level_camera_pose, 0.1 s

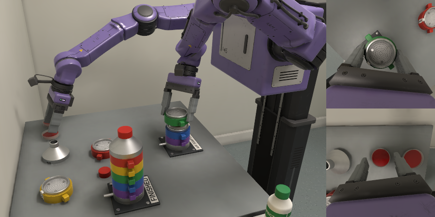R -376 488 891, -34 92 -19, -49 0 87, 66. L 44 420 832, -20 92 -34, -87 0 50, 77. Base. Camera 1331, 0 43 90, 100 0 0
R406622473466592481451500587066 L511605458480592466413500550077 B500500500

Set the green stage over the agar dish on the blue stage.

L512605458481592466412500548071
